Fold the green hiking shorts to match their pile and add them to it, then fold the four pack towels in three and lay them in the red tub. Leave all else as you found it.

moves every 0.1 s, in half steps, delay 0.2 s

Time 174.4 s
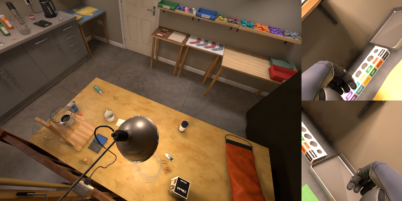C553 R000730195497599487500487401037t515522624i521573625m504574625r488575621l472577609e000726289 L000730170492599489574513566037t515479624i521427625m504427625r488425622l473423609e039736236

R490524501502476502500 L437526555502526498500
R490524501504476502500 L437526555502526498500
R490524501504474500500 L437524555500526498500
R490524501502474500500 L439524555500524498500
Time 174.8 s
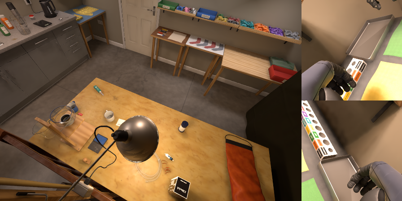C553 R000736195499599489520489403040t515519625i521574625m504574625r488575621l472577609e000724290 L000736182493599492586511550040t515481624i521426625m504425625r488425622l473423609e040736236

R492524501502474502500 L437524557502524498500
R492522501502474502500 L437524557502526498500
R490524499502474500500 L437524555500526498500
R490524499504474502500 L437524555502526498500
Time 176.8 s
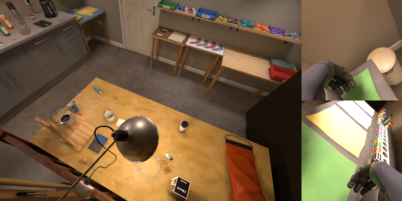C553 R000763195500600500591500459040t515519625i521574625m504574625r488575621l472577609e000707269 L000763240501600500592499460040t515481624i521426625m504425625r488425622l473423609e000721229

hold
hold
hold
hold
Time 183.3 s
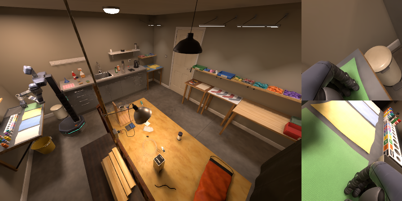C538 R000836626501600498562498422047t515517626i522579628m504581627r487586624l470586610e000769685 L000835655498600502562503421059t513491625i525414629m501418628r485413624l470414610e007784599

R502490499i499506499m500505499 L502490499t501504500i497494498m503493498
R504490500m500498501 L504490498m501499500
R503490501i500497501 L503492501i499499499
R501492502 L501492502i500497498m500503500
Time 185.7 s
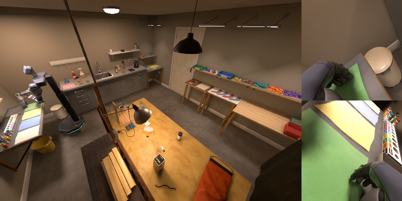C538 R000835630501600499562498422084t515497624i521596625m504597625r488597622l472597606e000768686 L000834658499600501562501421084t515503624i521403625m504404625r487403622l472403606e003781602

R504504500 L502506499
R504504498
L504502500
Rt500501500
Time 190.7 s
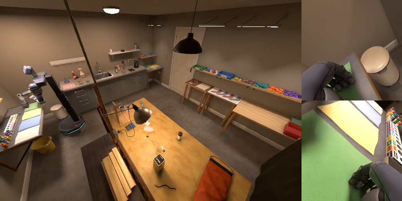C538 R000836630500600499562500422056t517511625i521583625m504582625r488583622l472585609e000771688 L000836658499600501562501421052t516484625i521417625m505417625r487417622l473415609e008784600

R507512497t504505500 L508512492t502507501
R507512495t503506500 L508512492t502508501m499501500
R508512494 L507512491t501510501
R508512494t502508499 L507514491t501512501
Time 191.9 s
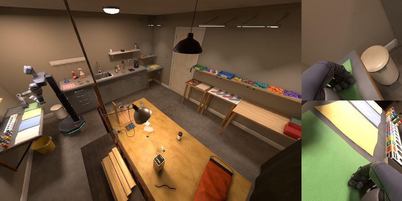C538 R000836627500600500562499422056t518509625i522579626m504582625r488583622l472585609e000771687 L000836656500600501562501421056t518489625i521417625m504418625r487417622l473415609e009785599

R508508488i500505500 L506510489t496508499
R506508489t496510499m499504500 L504508490t498502500m500501500
R507508491i500501500 L505508491t499497500
R508506492i500499500 L505506491t498496500m500503500
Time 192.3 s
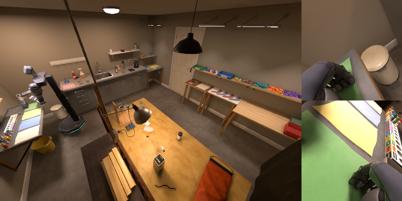C538 R000836626500600500562500422055t517513624i521584625m504582625r488583622l472585609e000771686 L000836655499600501562502421068t514500624i521417625m504415625r487417622l473415609e010786598

R509506492t496508500i500498500 L507506491t498495500m500504500
R509506492i500498500 Lt498494500
R508504492t497507500m500500501 L506506493t498494500m500504500
R508504492t497507500m500498500 L506506493t499493500
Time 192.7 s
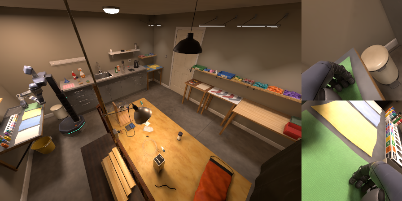C538 R000836625500600500562500421056t515513624i521583625m503585625r488583622l472585609e000772686 L000836653499600501562501421063t515495624i521417625m504416625r487417622l473415609e011786598

R508504492m501497500 L506504493t499493500m500503500
R508504492t498506499 L506504493t499493500m500503500
R508504492 L504504494
R508504492 L504504494t499495500
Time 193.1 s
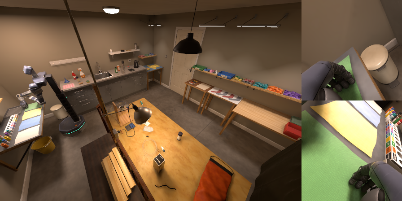C538 R000836624500600500562500421055t514512625i521582625m504583625r488583622l472585609e000772686 L000836653500600501562501421058t515491624i521417625m504418625r487417622l473415609e012786597

Lt499495500
R508502494t499505500 L505504496
R508502492t500504500 L505504496
R508502494 L505502496
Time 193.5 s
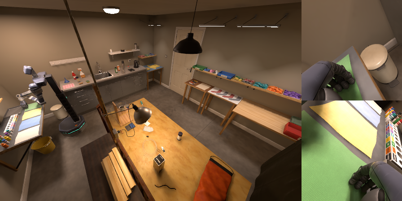C538 R000836624500600499562500421053t513514624i521582625m504582625r488583622l472585609e000772686 L000836652500600501562501421055t515488624i521417625m504419625r487417622l473415609e012787597

R508502494t501504500 L504502494t498499500m501500500
R507502495t501504500 L504502494
R508502494 L505502496t498502500m500499500
R508500494t502504500 L507502495
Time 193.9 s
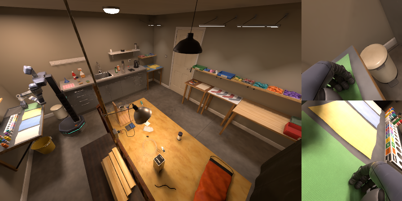C538 R000836623500600499562499421055t513512624i521582625m504582625r488583622l472585609e000773686 L000836651500600501562501421051t515485624i521417625m504420625r487417622l473415609e013787597

R508500494 L506502493t498504500m499498500
R507500495 L506502493t499506501
R507500495t502503500 Lm500499500
R507500495 L505500496t499507500
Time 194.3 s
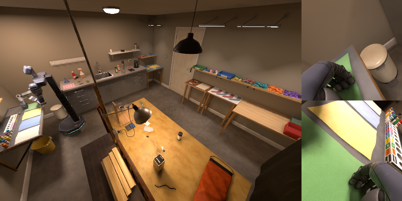C538 R000836622500600499562499422054t514513624i521582625m504582625r488583622l472585609e000773686 L000836650500600501562501421051t514484624i521417625m504418625r487417622l473415609e014788596

R507500497t502502500 L507502495t500507500
R507500497 L506500493t500506500
R507500497 Lt501505500
R507498495t501502500 L505500496
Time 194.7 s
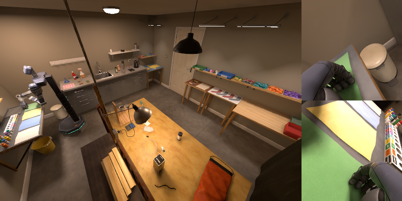C538 R000836621500600499562499422054t515513625i521582625m504582625r488583622l472585609e000773686 L000836650500600501562501421056t514488625i521417625m504418625r487417622l473415609e014788596

Rt501501500 L505500496t501502500
R506498498 Lt501501500
R504498498t500500499 L504498498t501500500
Rt500499500
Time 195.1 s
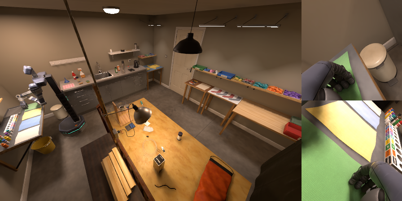C538 R000836620501600499562499422054t516513625i521582625m504582625r488583622l472585609e000773685 L000836649500600501562501421059t515492625i521417625m504418625r487417622l473415609e015788596

Rt499498500 Lt500498500
Lt500497500
R502488499 L502490495
R503472501 L502474488
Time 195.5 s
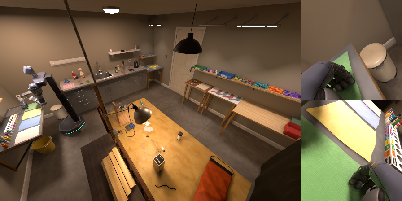C538 R000836620501600499562498422055t515512624i521582625m504582625r488583622l472585609e000773685 L000836648500600501562501421058t515490625i521417625m504418625r487417622l473415609e015788595

R503452501e491488515 L503454477
R502434499e487484516 L503440466
R504428500498506501500e495490519 L505436456500490504500
R504430500494514501500 L509438449501480508500
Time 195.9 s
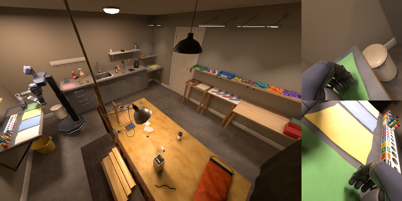C538 R000826620501600499562499422055t515512624i521582625m504582625r488583622l472585609e000771688 L000827644499600501562501421056t515489625i521417625m504418625r487417622l473415609e016789594

R503434501489522500500 L511440445501474513500
R504440500487526501500 L511440443501470513500
R504442500487528501500 L512440441501470513500
R504444500487528501500 L514442440501472513500
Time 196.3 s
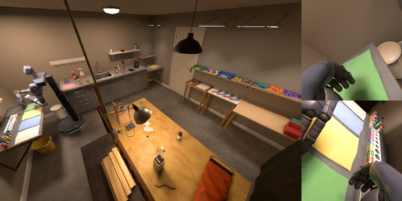C538 R000811620499600491549493413055t515512624i521582625m504582625r488583622l472585609e000773694 L000813632491600501575508435056t515489625i521417625m504418625r487417622l473415609e023792592

R504444498487528501500 L515442437501472513500
R504446498487528501500e521508515 L516444435501472513500
R504446498487526501500 L518446434501472513500
R505448496488526503500 L518446434501470513500
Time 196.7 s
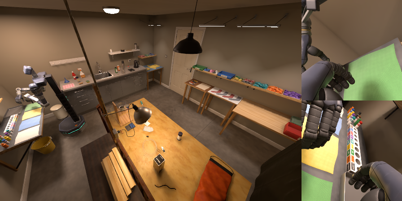C538 R000799620495598482529485406055t515512624i521582625m504582625r488583622l472585609e000776698 L000800617480598499587517453056t515489625i521417625m504418625r487417622l473415609e031793590

R505450496490528502500 L518446429501470513500
R507450495487528501500 L520448429501472513500
R507452495487528501500 L521452426501472513500
R506454493487528501500 L522454423501472513500
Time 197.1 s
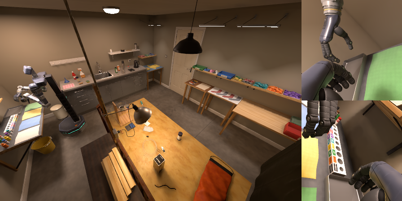C538 R000787618490596475509476403055t515512624i521582625m504582625r488583622l472585609e000779699 L000788602471596495593527474056t515489625i521417625m504418625r487417622l473415609e036794589

R506456493487528501500 L524456423500472511500
R506458493488526503500 L524458423500472511500
R506462493488526503500 L524460423501472513500
R508464492487528501500 L525464422501472513500
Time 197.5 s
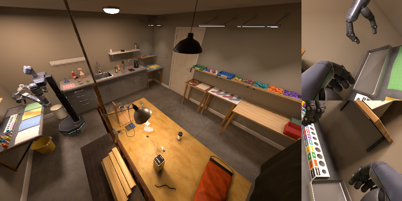C538 R000778617482593469489467406055t515512624i521582625m504582625r488583622l472585609e000782697 L000778584464593489593535495056t515489625i521417625m504418625r487417622l473415609e039794589

R507466491487528501500e518512492 L527466419501474513500
R507468491488528503500 L526468417501474513500
R507470491488528503500 L526470417500474511500
R508472488487526501500 L528474418500474511500
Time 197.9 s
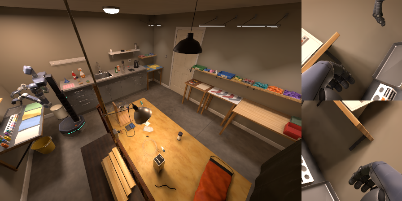C538 R000770615474590465470458415055t515512624i521582625m504582625r488583622l472585609e000786695 L000770566458589482589544514056t515489625i521417625m504418625r487417622l473415609e041794589

R508476488487528501500 L528478418501474513500
R508480488488528503500 L528480417501474513500
R508482488488528503500 L529482416500476511500
R506484489488528503500 L529484416500476511500
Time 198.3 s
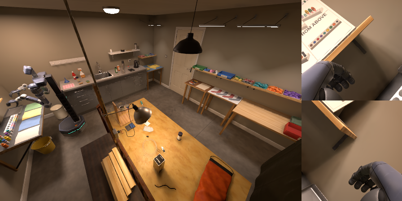C538 R000765612465586463453450427055t515512624i521582625m504582625r488583622l472585609e000789689 L000765547455585474580552532056t515489625i521417625m504418625r487417622l473415609e041794589

R506488489490526502500 L528488418500476511500
R508492488489524500500 L528490423499478509500
R507494491490520502500 L524492438501482506500
R506498493494516502500 L519496453501486506500
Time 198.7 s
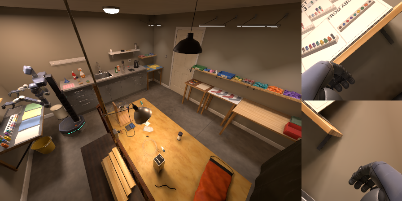C538 R000762609457582463440444443055t515512624i521582625m504582625r488583622l472585609e000792683 L000762528454582466569557545056t515489625i521417625m504418625r487417622l473415609e039794589

R505500496496510502500 L512498471500492504500
R502500499
L503498501
hold
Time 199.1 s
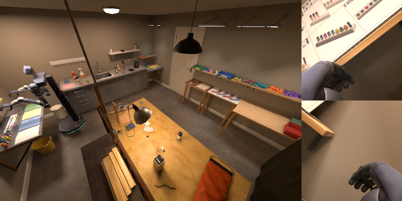C538 R000762608453581464436441450055t515512624i521582625m504582625r488583622l472585609e000793681 L000762521454581464564559550056t515489625i521417625m504418625r487417622l473415609e037794588

hold
hold
R503498501 B500500501
B500502504
B501504511
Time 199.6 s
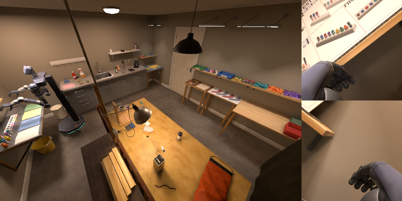C538 R000762608453581464436441450055t515512624i521582625m504582625r488583622l472585609e000793681 L000762521454581464564559549056t515489625i521417625m504418625r487417622l473415609e037794588

B501506518
B502509525
B502512532
B502514539
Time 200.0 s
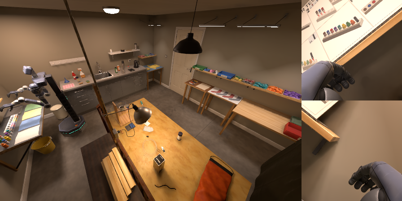C538 R000762599456581461439441447055t515512624i521582625m504582625r488583622l472585609e000793675 L000762516456581461561559553056t515489625i521417625m504418625r487417622l473415609e042794586

B503516545
B503518550
B503520556
B503522561
